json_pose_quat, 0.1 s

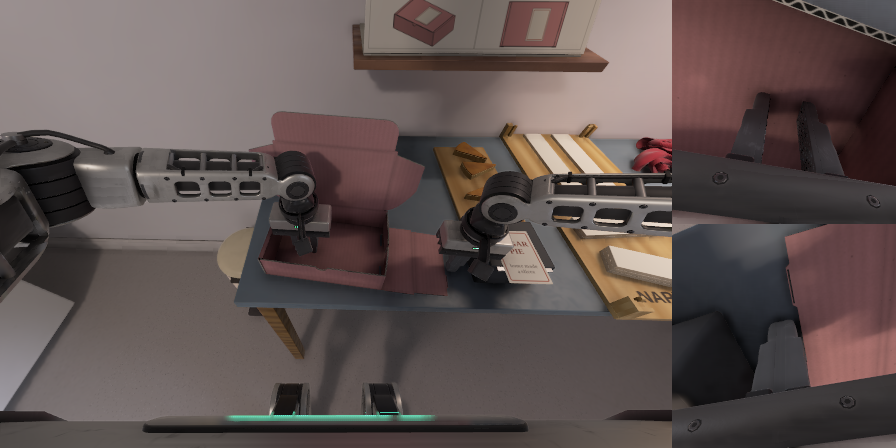R 363 -249 13, 0 0 -100, 12 99 0, 0. L 409 65 15, 1 0 -100, 7 100 0, 25. Base. Head 0 53. Camera 112 0 490, 60 0 -80, 0 -100 0
{"right": {"position": [0.363, -0.249, 0.013], "rotation": [0.000, -0.062, -0.998, -0.001], "gripper": 0.000}, "left": {"position": [0.409, 0.065, 0.015], "rotation": [0.003, 0.034, 0.999, 0.000], "gripper": 0.025}, "base": [0.000, 0.000, 0.000], "head": [-0.002, 0.926]}

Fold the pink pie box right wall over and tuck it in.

{"right": {"position": [0.360, -0.248, 0.012], "rotation": [0.000, -0.071, -0.997, -0.001], "gripper": 0.001}, "left": {"position": [0.408, 0.067, 0.001], "rotation": [0.001, 0.033, 0.999, 0.001]}}
